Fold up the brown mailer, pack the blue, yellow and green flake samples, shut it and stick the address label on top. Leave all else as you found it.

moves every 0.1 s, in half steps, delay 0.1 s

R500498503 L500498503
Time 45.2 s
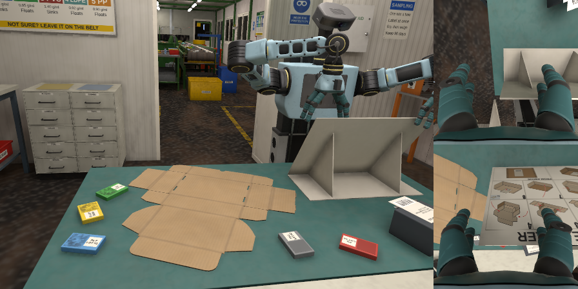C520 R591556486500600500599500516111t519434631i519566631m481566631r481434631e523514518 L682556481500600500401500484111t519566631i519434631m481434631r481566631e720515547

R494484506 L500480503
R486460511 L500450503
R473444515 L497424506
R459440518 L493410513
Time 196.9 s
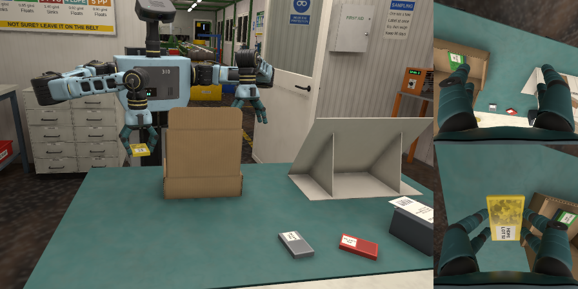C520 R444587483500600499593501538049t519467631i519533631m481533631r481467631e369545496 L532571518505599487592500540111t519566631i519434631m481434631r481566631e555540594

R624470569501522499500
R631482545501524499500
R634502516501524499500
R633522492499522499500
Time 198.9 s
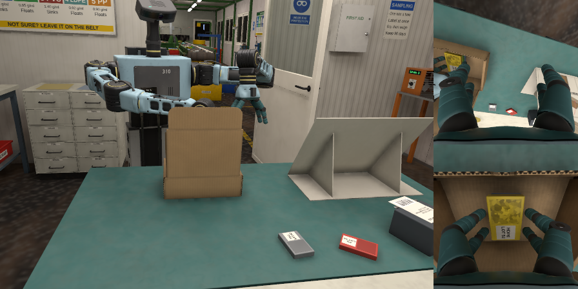C520 R493609483500600500599500515062t519461631i519539631m481538631r481461631e419550507 L533571518505599487592500540111t519566631i519434631m481434631r481566631e555539594

R497482503
R496464504
R496438510
R494424514
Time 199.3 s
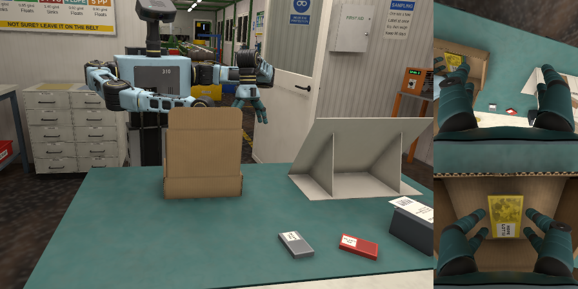C520 R493607484500600500599500515063t519460631i519540631m481540631r481460631e419549506 L533571518505599487592500540111t519566631i519434631m481434631r481566631e555539594

R494436511
R494460508
hold
R497494503
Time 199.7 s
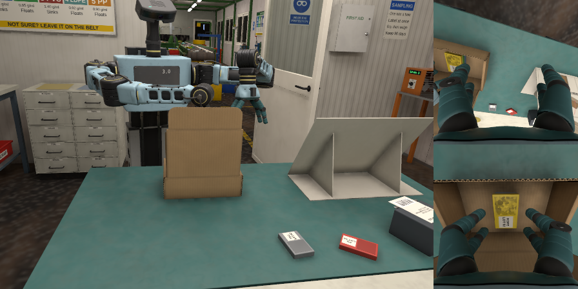C520 R492597485500600500599500515063t519460631i519540631m481540631r481460631e418545505 L533571518505599487592500540111t519566631i519434631m481434631r481566631e555539594

hold
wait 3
R494498500
hold
hold
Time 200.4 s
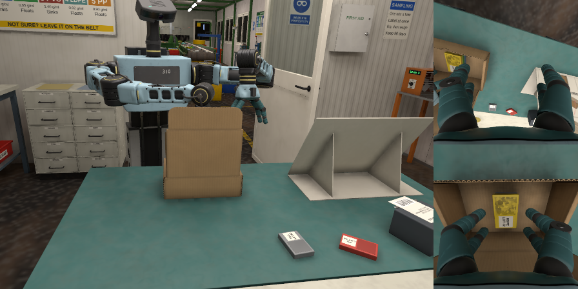C520 R492597485500600500599500515063t519460631i519540631m481540631r481460631e418545505 L533571518505599487592500540111t519566631i519434631m481434631r481566631e555539594

hold
hold
R484468530t500512500i500488500m500488500r500512500 L483484480499514496500t500488500i500512500m500512500r500488500
R470438558497500500500 L471468462497530489500
R453414577494500500500t500512500i500488500m500488500r500512500 L461456449496542484500t500490500i500511500m500511500r500489500
